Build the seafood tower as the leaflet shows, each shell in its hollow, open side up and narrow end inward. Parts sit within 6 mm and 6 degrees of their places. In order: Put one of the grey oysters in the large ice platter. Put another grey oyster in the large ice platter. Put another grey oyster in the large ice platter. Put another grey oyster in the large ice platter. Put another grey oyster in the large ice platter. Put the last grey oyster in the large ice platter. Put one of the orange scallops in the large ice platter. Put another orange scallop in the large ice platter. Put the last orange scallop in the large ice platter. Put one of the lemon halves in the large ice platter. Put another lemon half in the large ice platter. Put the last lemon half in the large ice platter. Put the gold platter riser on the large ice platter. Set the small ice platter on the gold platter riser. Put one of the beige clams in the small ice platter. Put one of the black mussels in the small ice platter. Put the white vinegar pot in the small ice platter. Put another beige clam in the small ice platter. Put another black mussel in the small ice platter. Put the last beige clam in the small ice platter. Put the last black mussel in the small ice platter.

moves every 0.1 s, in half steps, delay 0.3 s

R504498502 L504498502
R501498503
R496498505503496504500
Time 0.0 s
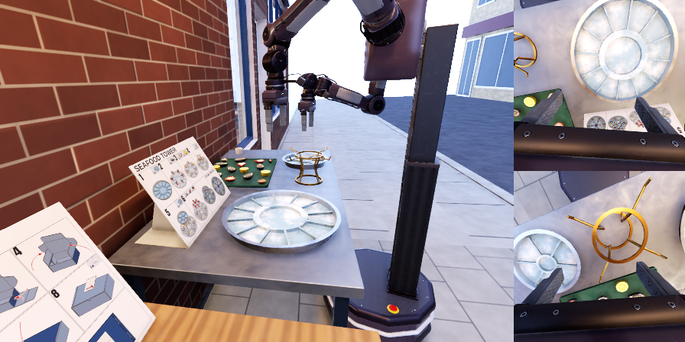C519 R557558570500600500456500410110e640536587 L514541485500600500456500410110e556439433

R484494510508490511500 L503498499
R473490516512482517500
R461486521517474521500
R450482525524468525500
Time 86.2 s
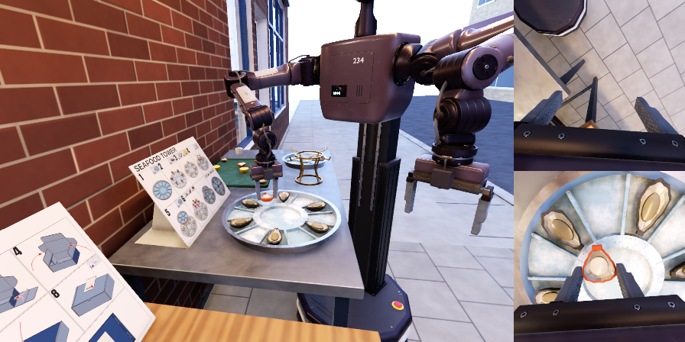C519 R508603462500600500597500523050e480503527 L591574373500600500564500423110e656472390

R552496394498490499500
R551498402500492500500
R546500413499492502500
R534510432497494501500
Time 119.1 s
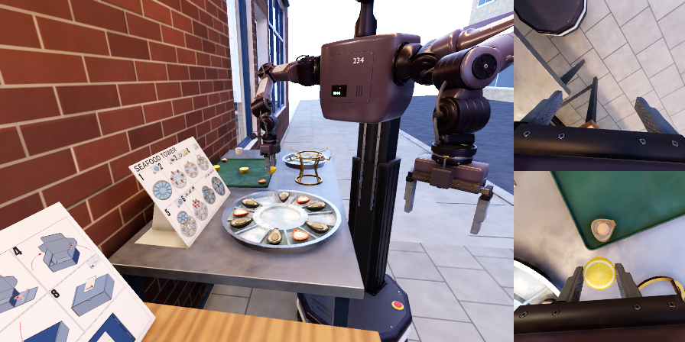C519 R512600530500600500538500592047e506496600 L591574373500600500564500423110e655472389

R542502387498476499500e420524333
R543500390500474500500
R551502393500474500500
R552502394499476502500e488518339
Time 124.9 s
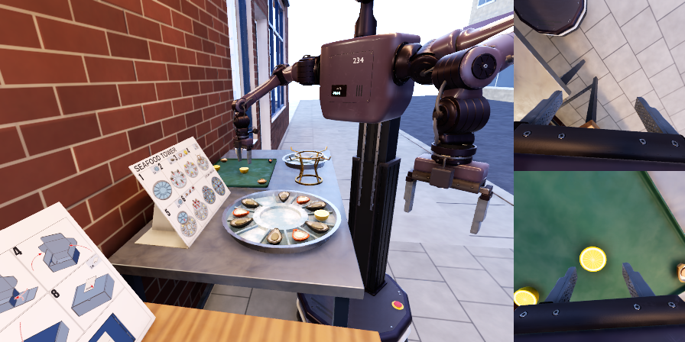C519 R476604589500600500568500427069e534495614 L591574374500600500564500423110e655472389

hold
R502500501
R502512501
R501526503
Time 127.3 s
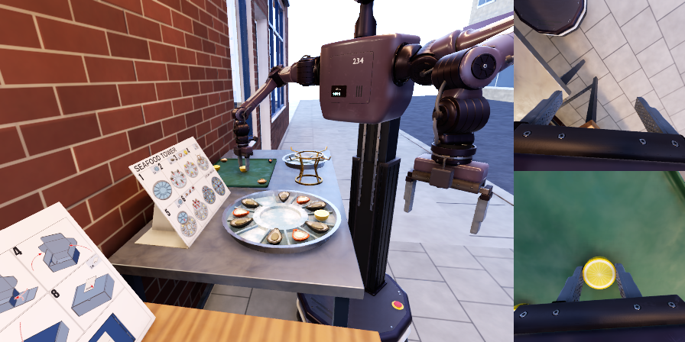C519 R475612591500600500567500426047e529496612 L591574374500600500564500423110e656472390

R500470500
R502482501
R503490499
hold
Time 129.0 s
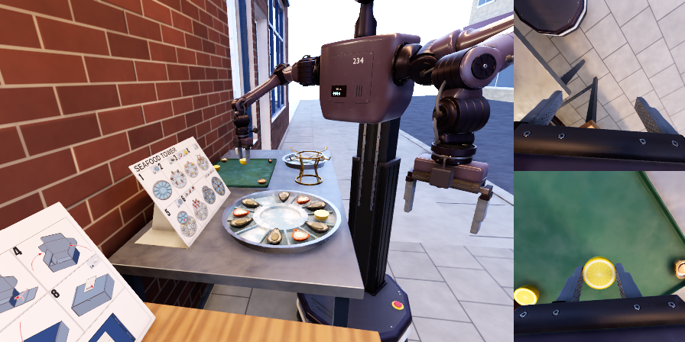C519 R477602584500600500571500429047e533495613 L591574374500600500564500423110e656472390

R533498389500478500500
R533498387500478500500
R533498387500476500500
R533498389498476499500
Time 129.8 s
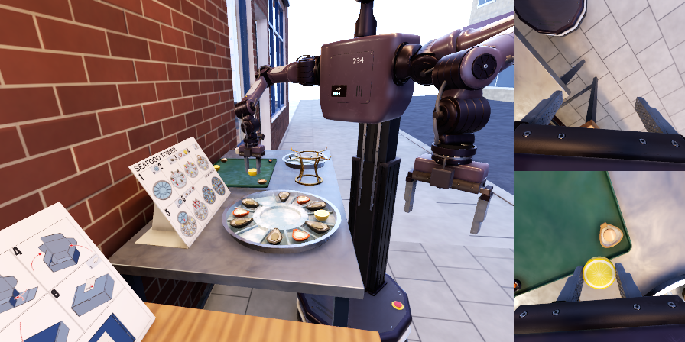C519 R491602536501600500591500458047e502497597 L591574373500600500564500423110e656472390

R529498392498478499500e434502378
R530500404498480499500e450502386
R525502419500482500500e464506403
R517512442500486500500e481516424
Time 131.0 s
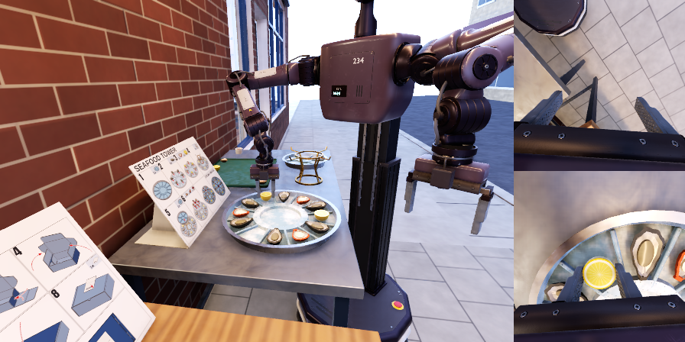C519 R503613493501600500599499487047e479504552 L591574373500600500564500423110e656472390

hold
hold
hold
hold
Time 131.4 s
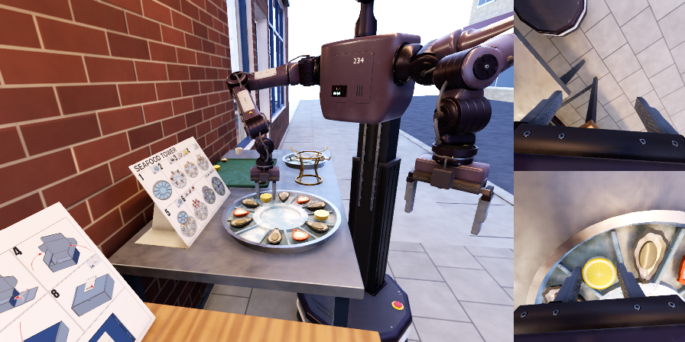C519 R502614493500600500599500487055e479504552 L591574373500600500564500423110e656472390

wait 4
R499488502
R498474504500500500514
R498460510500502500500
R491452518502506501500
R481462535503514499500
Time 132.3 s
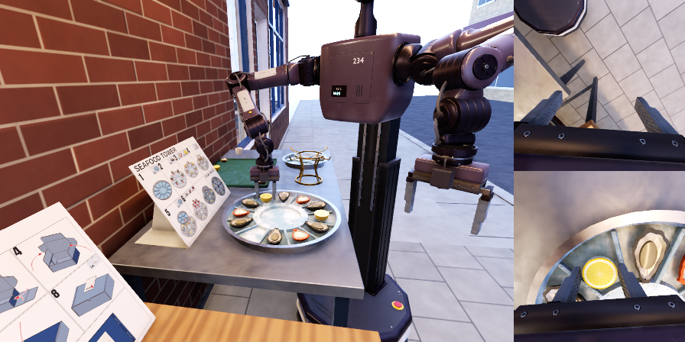C519 R502611493500600500599500487055e479503553 L591574373500600500564500423110e656472390

R469480556501522498500e517484563
R454494578500530500500e526484585
R446498591500536500500e539490596
R440500598500538500500e548494596
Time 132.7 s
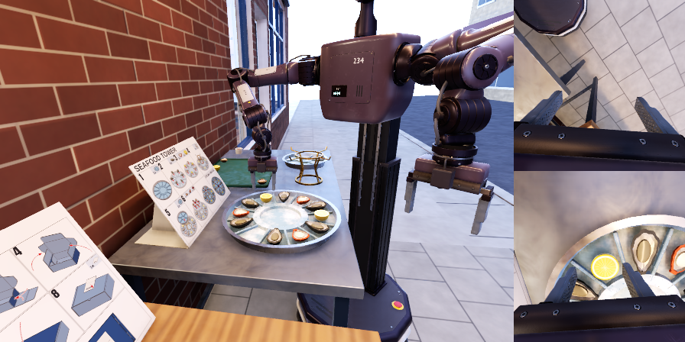C519 R499603499500600501598500479069e481498563 L591574373500600500564500423110e656472390

R437500601500540500500
R439500601500540500500
R439500600500540500500
R439500600502540501500
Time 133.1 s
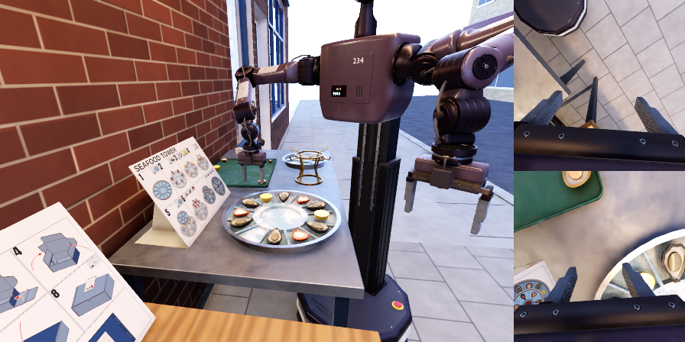C519 R485603521501600500587499450069e492497585 L591574373500600500564500423110e656472390

R439500600502540501500
R439500600500542500500
R439500601499540502500
R439500600501540503500
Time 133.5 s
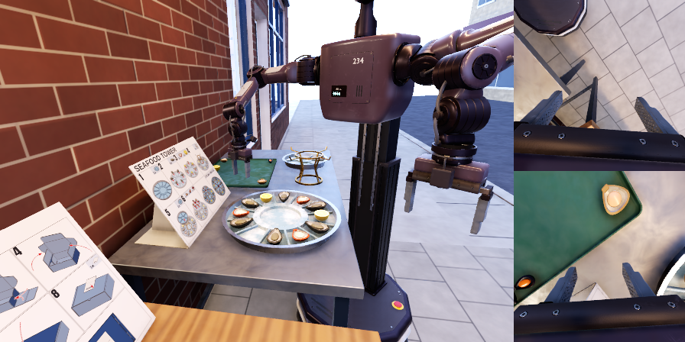C519 R472603541501600500570500429069e504497598 L591574373500600500564500423110e656472390

R439498600502540501500
R439498600500540500500
R439500600500540500500
R440498598502540501500
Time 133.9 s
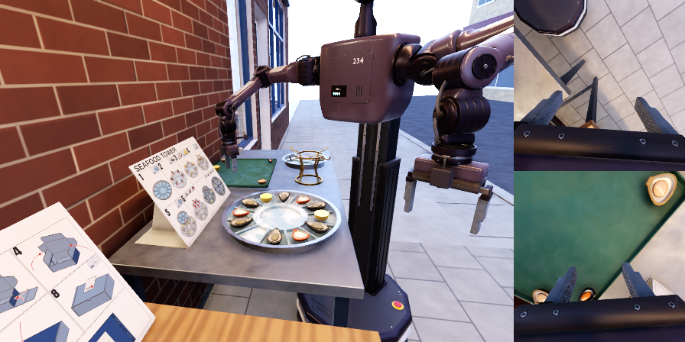C519 R457603566500600500541500409069e509496602 L591574374500600500564500423110e656472390

R442498594502538501500
R447498588500536500500
R455498576502532501500
R464498562501524503500
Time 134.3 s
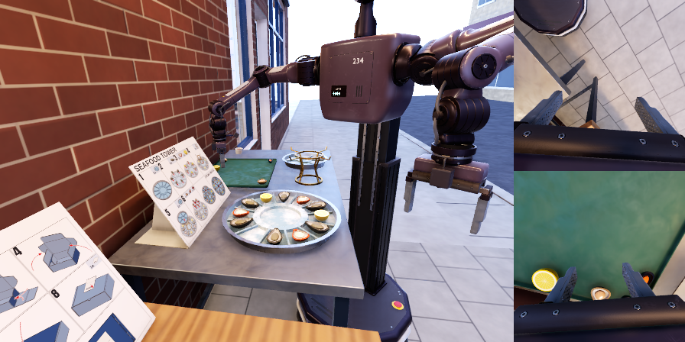C519 R444603585501600500514500401069e505496599 L591574374500600500564500423110e656472390

R473498547501518503500
R483498532502514501500
R490496517500508500500
R498496510
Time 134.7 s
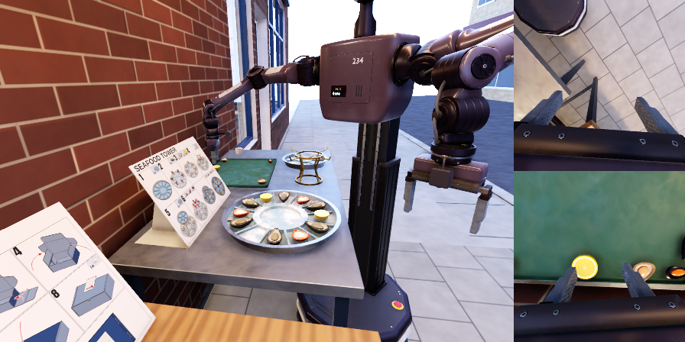C519 R434604602500600500491500400069e499498594 L591574374500600500564500423110e656472390

hold
R503498499
hold
hold
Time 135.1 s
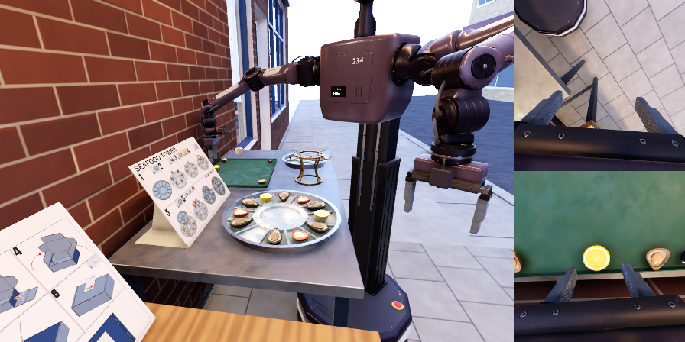C519 R432604605501600499487499401069e497499592 L591574374500600500564500423110e656472390

hold
hold
R505498498
hold
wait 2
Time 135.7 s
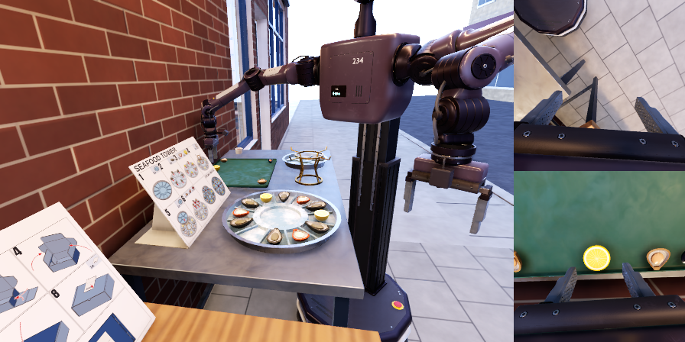C519 R433604604501600499488500401069e498498592 L591574374500600500564500423110e656472390

R504510500
R507524503502500501500
R509540504
R508550502
R505540503
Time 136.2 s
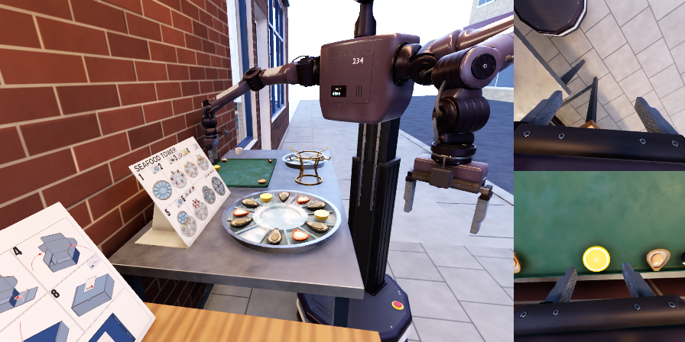C519 R433606605500600500487500401069e497499591 L591574374500600500564500423110e656472390

R504524502
R503510499
hold
hold
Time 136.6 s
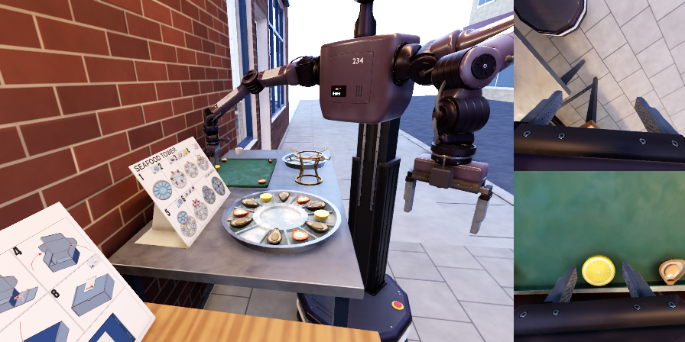C519 R434616605501600500487500401069e495502588 L591574374500600500564500423110e656472390

R502498501499500502475
hold
hold
R503496499
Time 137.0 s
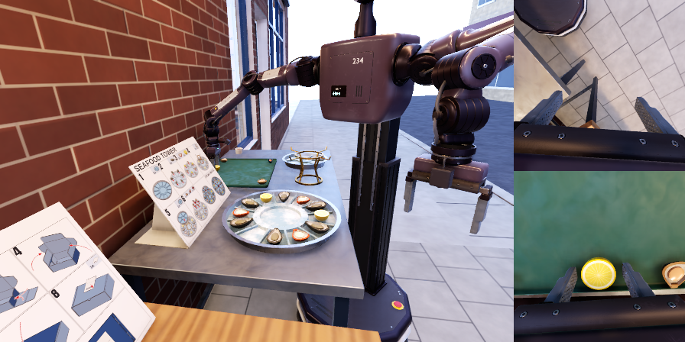C519 R434616605500600500488500401069e495503588 L591574374500600500564500423110e656472390

hold
hold
hold
R503490499
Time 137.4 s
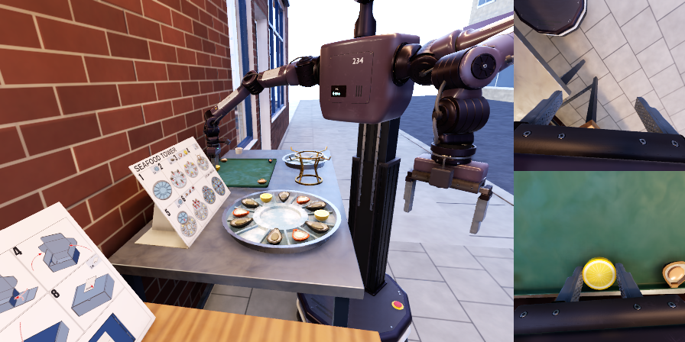C519 R434616605500600500488500401047e495502589 L591574374500600500564500423110e656472390

R503480499
R502464501
R504452502
R504452500
R503458499
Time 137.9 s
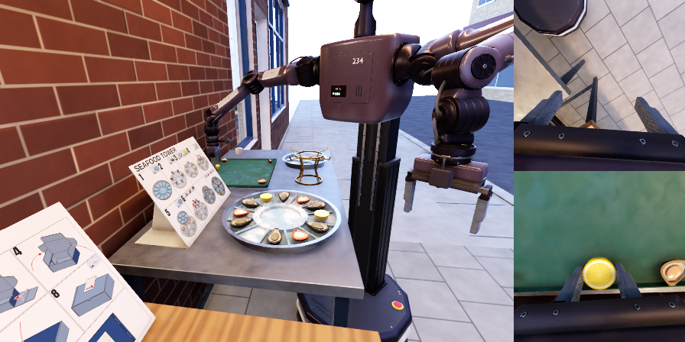C519 R434613605500600500488500401047e497501590 L591574374500600500564500423110e656472390

R503470499
R503480499
hold
hold
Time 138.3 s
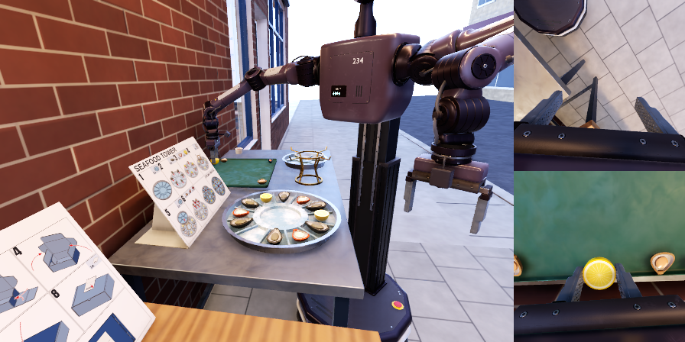C519 R434603605500600500488500401047e500498594 L591574374500600500564500423110e656472390

hold
R503492499e497494496 L504494500e496492498
R503480499e497480496 L504482500e496478498
R503464499e497466496 L503466499e494462499
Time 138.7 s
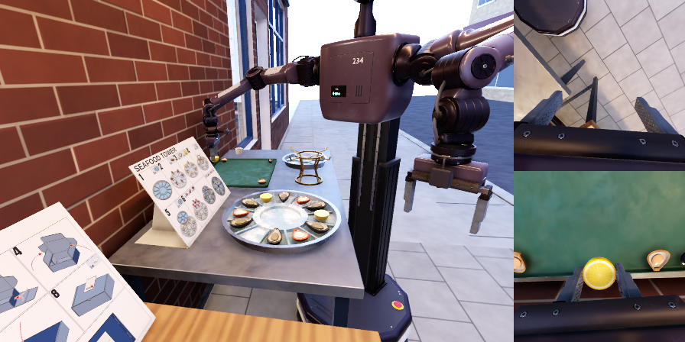C519 R434602605500600500488500401047e500498594 L591574374500600500564500423110e656472390

R503452499e500458500 L503456499e496456500
R504448502e502458501 L504450500e499456502
R504452500e500462500 L504454502e500458500
R503460499e497462496 L502462501e495460497
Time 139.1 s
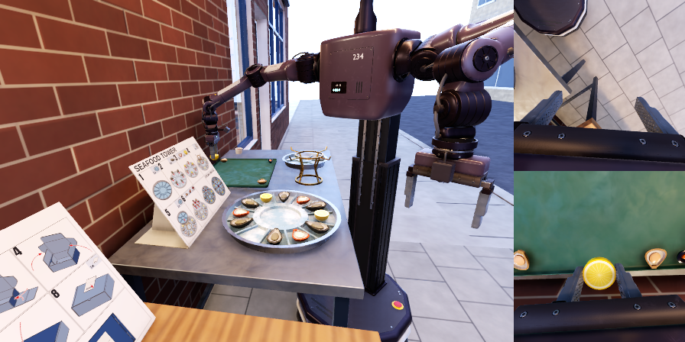C519 R434597605500600500488500401047e500491594 L591569373500600500564500423110e656466390

R503474499e493466492 L504476500e491464496
hold
L503500499
hold
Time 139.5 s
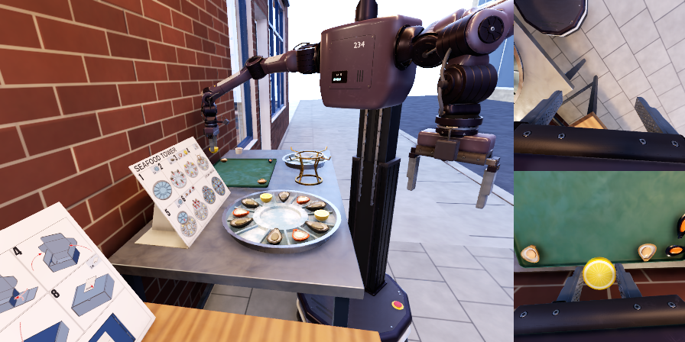C519 R434587605500600500487500401047e500482594 L591559374500600500564500423110e656457390

hold
hold
L513498506
L523496511
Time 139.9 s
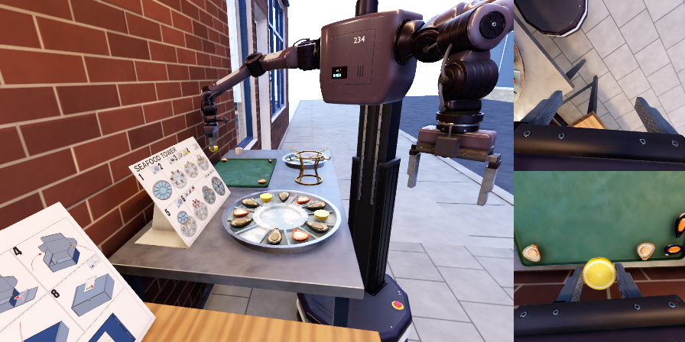C519 R434587605500600500487500401047e500482594 L591559373500600500564500423110e656457390

L534494516
L543494522e544524519
L544494528e537496524
L552492531e526448534
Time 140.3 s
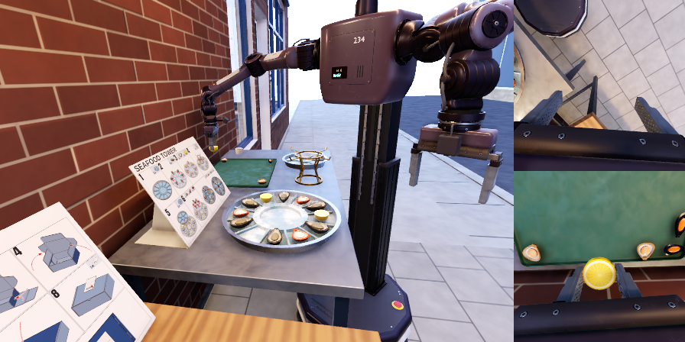C519 R434587605500600500488500401047e500482594 L594558375500600500564500423110e662461391

L561490535e520420547
L563490539
L570490544
L578490546
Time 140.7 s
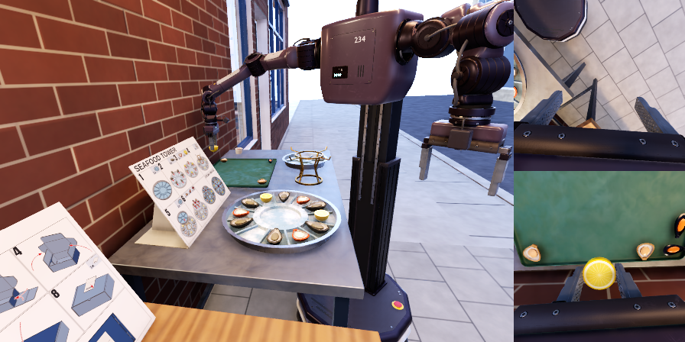C519 R434587605500600500487500401047e500482594 L605557382500600500564500423110e669452400

L572490541
L557492534
L540494523
L524498514
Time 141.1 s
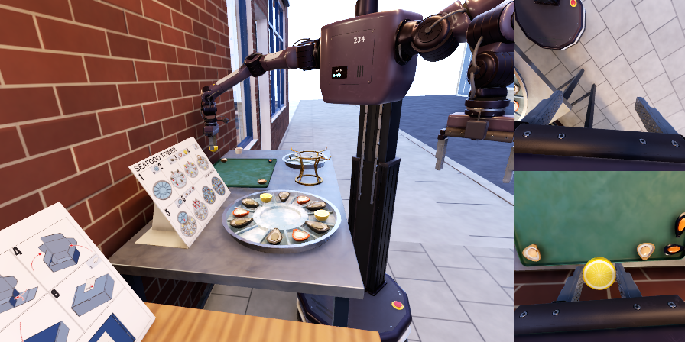C519 R434587605500600500488500401047e500482594 L619555391500600500564500423110e674438415

L513500506
hold
hold
L504500500
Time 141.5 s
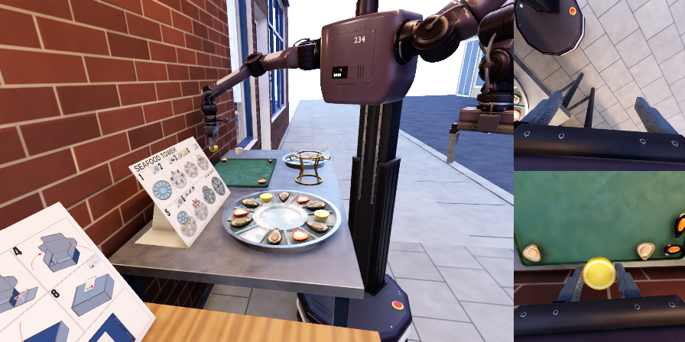C519 R434587605500600500488500401047e500482594 L626554396500600500564500423110e675434422

hold
hold
L504500500
L507500499
hold
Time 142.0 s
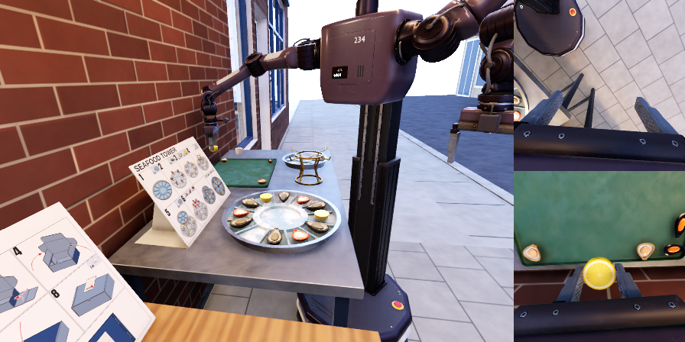C519 R434587605500600500488500401047e500482594 L626554396500600500564500423110e675434422

hold
hold
B500502498
B501508488
B504518473
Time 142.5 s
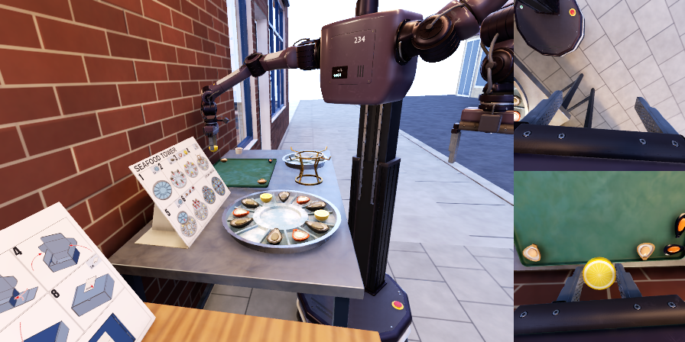C519 R434587605500600500488500401047e500482594 L627554396500600500564500423110e675433422

B507528458
B508536446
B510542437
B511546433
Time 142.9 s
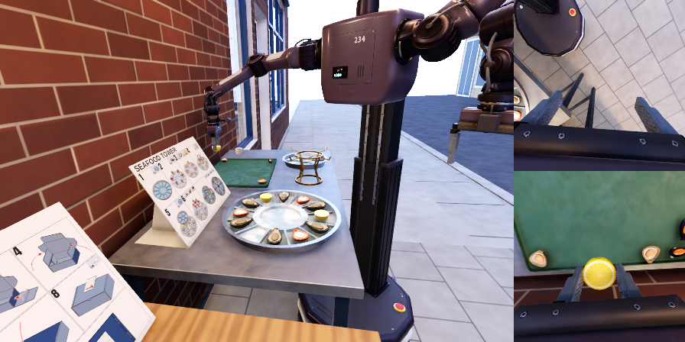C519 R445588612500600500480500402047e510482595 L621553388500600500558500418110e672433410

B511546432
B510542435
B509537442
B508531453
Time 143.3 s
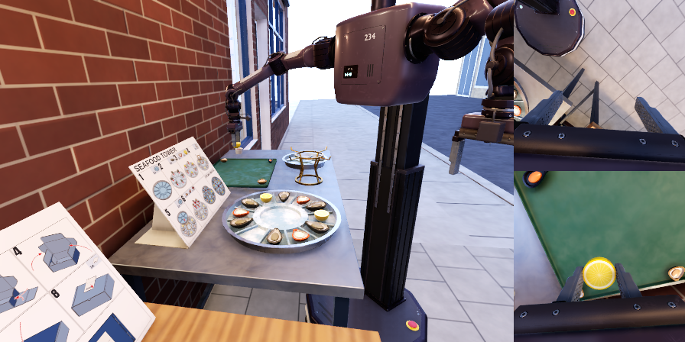C519 R473587621500600500463500407047e537482593 L608554370500600500543500409110e658433380

B505522467
B502511483
hold
hold
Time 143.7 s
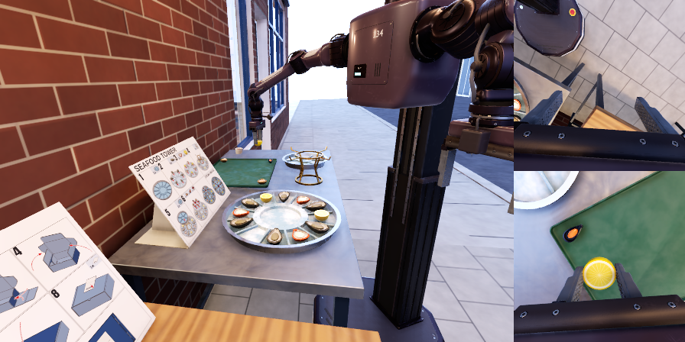C519 R502587626500600500447500415047e557482589 L590554355500600501526500403110e645433360

R502502505
hold
hold
hold
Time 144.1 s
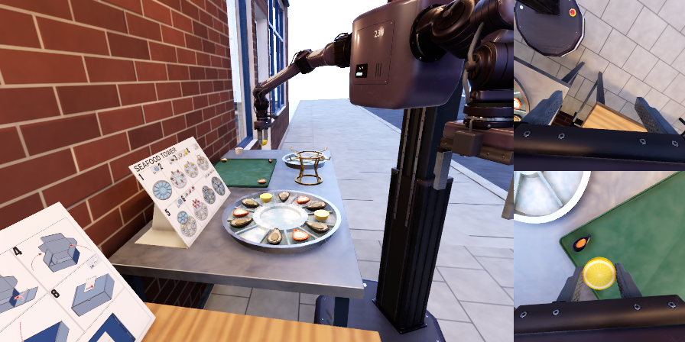C519 R503587627500600500447500415047e558482589 L589554356500600500525500403110e644433359

hold
hold
hold
hold
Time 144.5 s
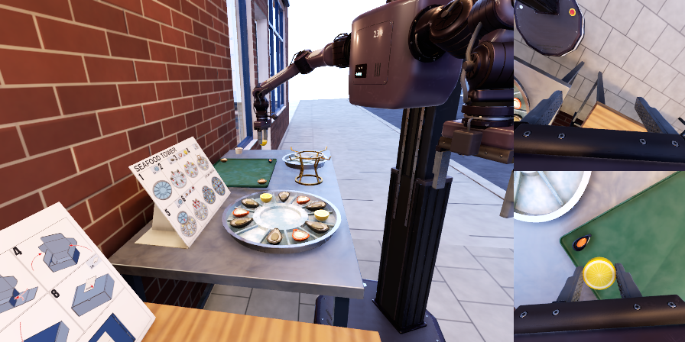C519 R503587627500600500447500415047e558482589 L589554355500600500525500403110e644433359

R502498487500498500500
R500498471500496500500
R499502446500492500500
R499506422500490500500
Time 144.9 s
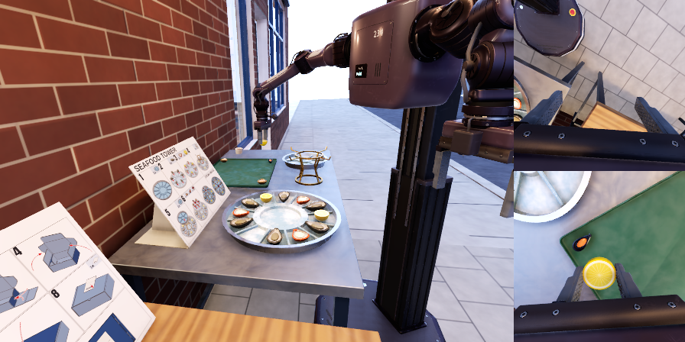C519 R503587627500600500447500415047e558482589 L589554356500600500525500403110e644433359

R497508399500486500500
R495508385500484500500
R494510378500482500500
R495510376498482499500
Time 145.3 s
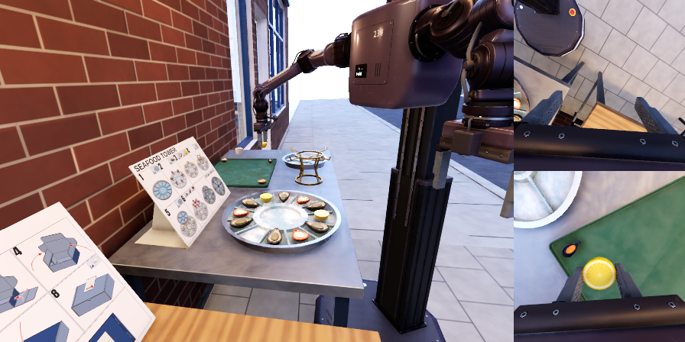C519 R502588613500600500453500412047e563481591 L589554356500600500525500403110e644433359

R493510375498482499500
R492510377499482502500
R495510376499482502500
R497510377500482500500
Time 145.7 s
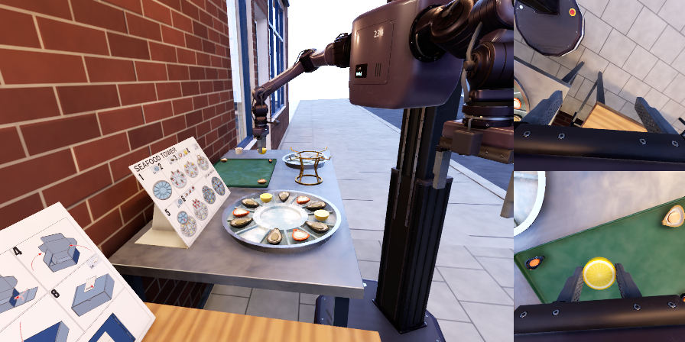C519 R500591582500600500467500406047e561481590 L589554355500600500525500403110e644433359

R494508378500482500500e437506474
R494508378498482499500
R492506377498482499500
R497510377500482500500
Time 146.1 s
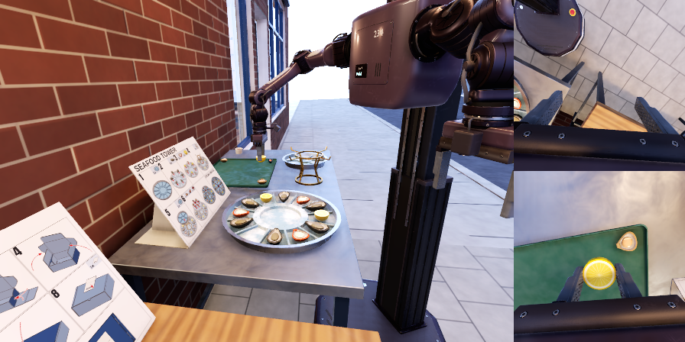C519 R499594558500600500479500402047e551483586 L589554356500600500525500403110e644433359

R495508376499482502500e424510442
R494508378500482500500
R494506378500480500500
R494508378500482500500
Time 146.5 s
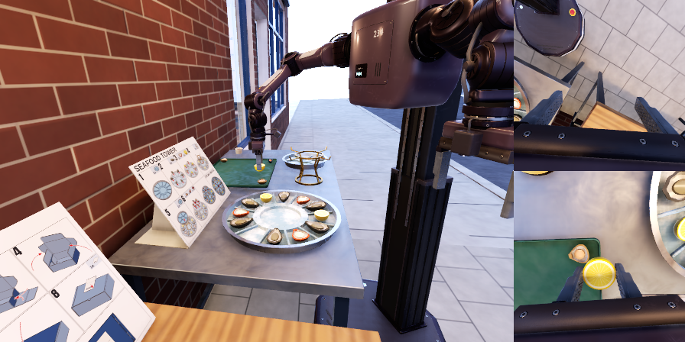C519 R497596527500600500494500400047e535485576 L589554355500600500525500403110e644433359

R494506378499482502500
R496506378499482502500e444516403
R494506378498482499500e450514395
R493506379498482499500e460514393
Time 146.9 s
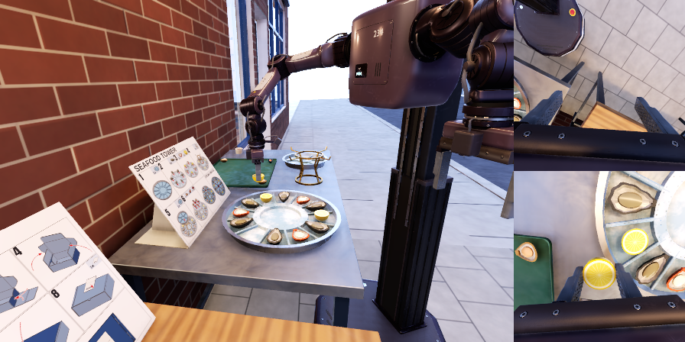C519 R495598503500600500507500400047e520490557 L589554355500600500525500403110e644433359

R493506379499482502500
R493506379499482502500
R494504378500482500500
R495504380500482500500
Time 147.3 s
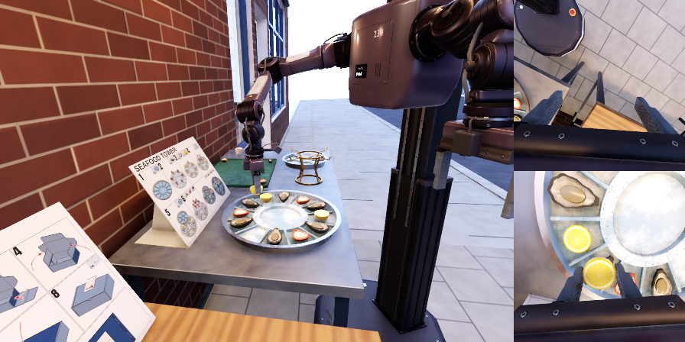C519 R493600472500600500522500403047e511493534 L589554355500600500525500403110e644433360

R495504389499482502500e510508381
R496506401499484502500
R495512422499488502500
R498524448497492501500
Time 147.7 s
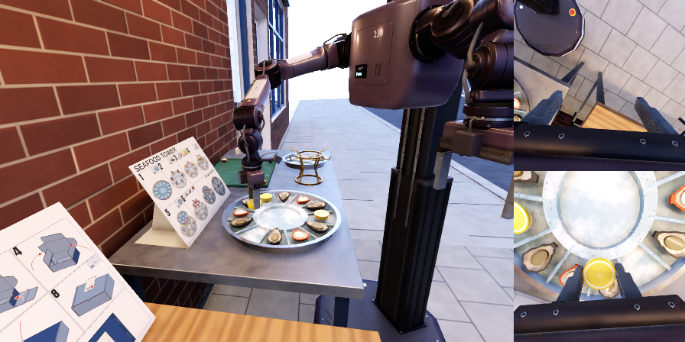C519 R492602448501600500534500406047e511497507 L589554355500600500525500403110e644433360

R499538475
R500546496
R501536503
R503522504500500500510
